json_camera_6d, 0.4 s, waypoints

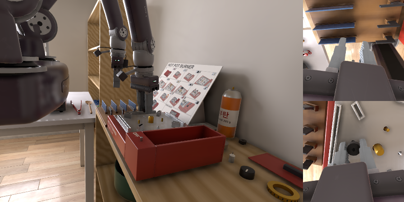R -23 27 646, 2 95 31, 75 20 -63, 25. L -159 -76 805, -8 97 22, 16 23 -96, 30. Base. Camera 262, 7 -97 -22
{"right": {"position": [-0.023, 0.027, 0.646], "rotation": [0.662, -0.247, 0.708, 0.749, 0.197, -0.632], "gripper": 0.025}, "left": {"position": [-0.159, -0.076, 0.805], "rotation": [0.983, 0.042, 0.177, 0.163, 0.226, -0.960], "gripper": 0.030}, "base": [0.000, 0.000, 0.000]}

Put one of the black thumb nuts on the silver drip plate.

{"right": {"position": [-0.024, 0.031, 0.648], "rotation": [0.662, -0.248, 0.708, 0.750, 0.199, -0.631], "gripper": 0.019}, "left": {"position": [-0.159, -0.076, 0.805], "rotation": [0.983, 0.041, 0.177, 0.163, 0.228, -0.960], "gripper": 0.030}, "base": [0.000, 0.000, 0.000]}
